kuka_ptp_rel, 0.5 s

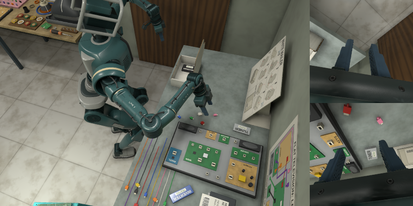R joints 89 63 -84 107 68 -89 75, 508 -351 851, 34 -22 -92, 53 85 -1, 62. L joints 100 68 -91 133 87 -88 63, 371 248 857, 21 0 -98, 2 100 1, 30. Torso joints 245. Base. Camera 206 -993 1876, 3 58 -81, 99 -15 -7

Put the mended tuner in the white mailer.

R: PTP_REL {A1 -0.15, A2 -10.94, A3 -1.34, A4 -30.09, A5 1.27, A6 8.98, A7 -17.60}
L: PTP_REL {A1 -0.07, A2 0.02, A3 -0.05, A4 0.04, A5 -0.10, A6 0.07, A7 0.02}
